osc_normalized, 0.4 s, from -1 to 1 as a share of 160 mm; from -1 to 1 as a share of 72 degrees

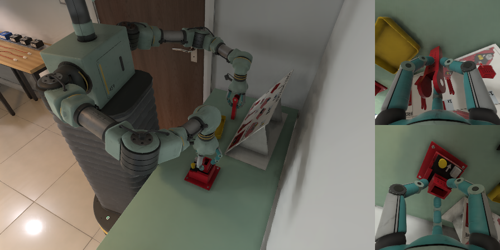R 493 -86 99, 0 0 -100, 15 99 0, 44, tips 0 -29 147, 26 15 146, -26 15 146. L 539 326 89, -1 -4 -100, 14 99 -4, 16, tips 0 15 146, 15 -8 147, -15 -8 147. Base. Camera 639 -656 860, -26 68 -69, 94 33 -3

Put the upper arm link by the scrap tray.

[0.002, 0.000, -0.024, 0.000, 0.000, 0.000, 0.56, 0.000, 0.036, 0.000, -0.018, -0.007, 0.000, 0.023, -0.010, 0.000, 0.001, 0.001, -0.002, 0.000, 0.000, 0.000, 0.61, 0.000, 0.057, 0.007, 0.064, -0.031, 0.006, -0.065, -0.031, 0.010, 0.000, 0.000, 0.000]
